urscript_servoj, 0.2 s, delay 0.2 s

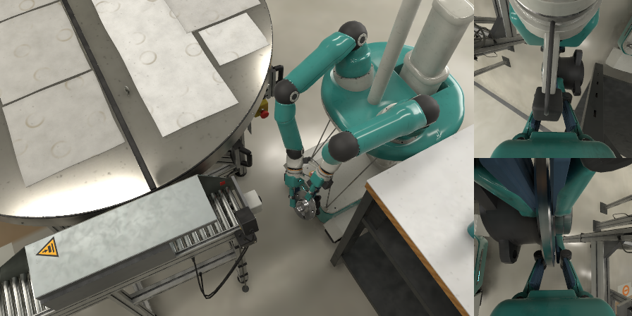R joints -9 96 91 -29 -33 -71, 464 115 538, 32 60 -73, 88 8 46, 8. L joints -2 74 130 31 -57 -112, 416 146 620, 45 12 -89, -88 -8 -46, 8. Torso joints 508. Camera 941 670 2212, -19 -45 -87, -88 46 -5
servoj([-0.1585, 1.6757, 1.5806, -0.5035, -0.5684, -1.2329]) # right
rq_move(234) # right
servoj([-0.0271, 1.2841, 2.2660, 0.5431, -0.9902, -1.9572]) # left
rq_move(234) # left
set_torso([0.508])

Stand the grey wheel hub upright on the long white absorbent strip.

servoj([-0.1502, 1.6794, 1.5737, -0.5309, -0.5706, -1.2011]) # right
rq_move(255) # right
servoj([-0.0318, 1.2940, 2.2599, 0.5558, -0.9845, -1.9643]) # left
rq_move(254) # left
set_torso([0.531])
